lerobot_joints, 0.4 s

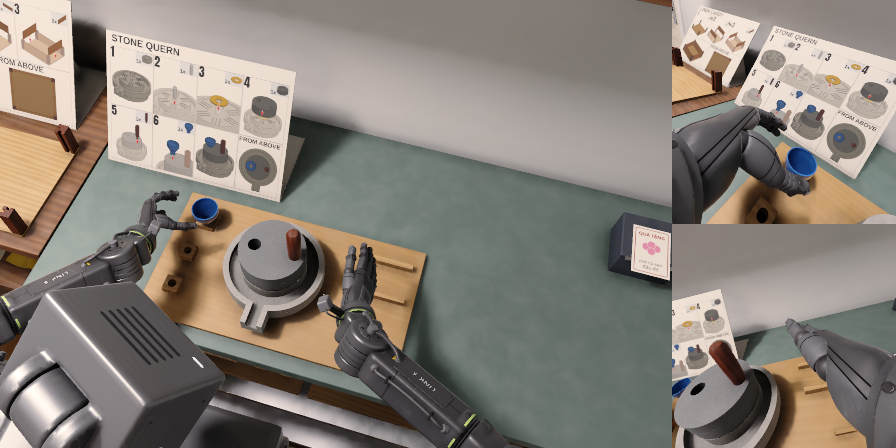R joints 29 49 -64 120 -6 -48 129, 491 -82 177, 34 72 -61, 90 -43 0, 25, tips 47 87 63, 23 120 81, 4 129 86, -15 122 82, -34 103 72. L joints 17 47 -44 96 -16 -37 143, 578 256 115, 64 -54 -55, -64 -77 1, 72, tips 12 3 104, 20 -81 106, 6 -82 105, -8 -34 55, -18 -33 50. Torso joints 854. Base. Camera -14 -215 1219, 50 13 -85, 28 -96 2
{"right_j1.pos": 28.9, "right_j2.pos": 48.8, "right_j3.pos": -64.2, "right_j4.pos": 120.3, "right_j5.pos": -6.0, "right_j6.pos": -47.8, "right_j7.pos": 129.5, "right_grip.pos": 31, "right_thumb_x.pos": 46.6, "right_thumb_y.pos": 87.1, "right_thumb_z.pos": 62.6, "right_index_x.pos": 22.5, "right_index_y.pos": 120.5, "right_index_z.pos": 81.2, "right_middle_x.pos": 3.5, "right_middle_y.pos": 128.7, "right_middle_z.pos": 85.9, "right_ring_x.pos": -14.8, "right_ring_y.pos": 121.7, "right_ring_z.pos": 81.7, "right_little_x.pos": -33.9, "right_little_y.pos": 102.8, "right_little_z.pos": 72.0, "left_j1.pos": 16.5, "left_j2.pos": 47.1, "left_j3.pos": -44.1, "left_j4.pos": 96.4, "left_j5.pos": -16.3, "left_j6.pos": -37.1, "left_j7.pos": 143.3, "left_grip.pos": 89, "left_thumb_x.pos": 12.5, "left_thumb_y.pos": 2.8, "left_thumb_z.pos": 104.4, "left_index_x.pos": 20.3, "left_index_y.pos": -81.4, "left_index_z.pos": 105.6, "left_middle_x.pos": 5.6, "left_middle_y.pos": -81.7, "left_middle_z.pos": 105.5, "left_ring_x.pos": -8.0, "left_ring_y.pos": -33.9, "left_ring_z.pos": 55.0, "left_little_x.pos": -17.7, "left_little_y.pos": -33.1, "left_little_z.pos": 49.7, "t1.pos": 853.9, "forward.pos": 0.0, "left.pos": 0.0, "turn_left.pos": 0.0}

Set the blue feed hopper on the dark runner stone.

{"right_j1.pos": 28.9, "right_j2.pos": 48.7, "right_j3.pos": -64.2, "right_j4.pos": 120.3, "right_j5.pos": -6.0, "right_j6.pos": -47.8, "right_j7.pos": 129.5, "right_grip.pos": 30, "right_thumb_x.pos": 46.7, "right_thumb_y.pos": 87.0, "right_thumb_z.pos": 62.6, "right_index_x.pos": 22.5, "right_index_y.pos": 120.4, "right_index_z.pos": 81.2, "right_middle_x.pos": 3.6, "right_middle_y.pos": 128.7, "right_middle_z.pos": 85.9, "right_ring_x.pos": -14.5, "right_ring_y.pos": 120.9, "right_ring_z.pos": 82.3, "right_little_x.pos": -33.9, "right_little_y.pos": 102.8, "right_little_z.pos": 71.9, "left_j1.pos": 15.5, "left_j2.pos": 45.5, "left_j3.pos": -43.5, "left_j4.pos": 92.0, "left_j5.pos": -20.0, "left_j6.pos": -35.2, "left_j7.pos": 146.4, "left_grip.pos": 89, "left_thumb_x.pos": 12.5, "left_thumb_y.pos": 3.0, "left_thumb_z.pos": 104.3, "left_index_x.pos": 20.3, "left_index_y.pos": -81.3, "left_index_z.pos": 105.6, "left_middle_x.pos": 5.5, "left_middle_y.pos": -81.6, "left_middle_z.pos": 105.7, "left_ring_x.pos": -8.1, "left_ring_y.pos": -33.9, "left_ring_z.pos": 55.1, "left_little_x.pos": -17.3, "left_little_y.pos": -33.1, "left_little_z.pos": 48.9, "t1.pos": 853.9, "forward.pos": 0.0, "left.pos": 0.0, "turn_left.pos": 0.0}
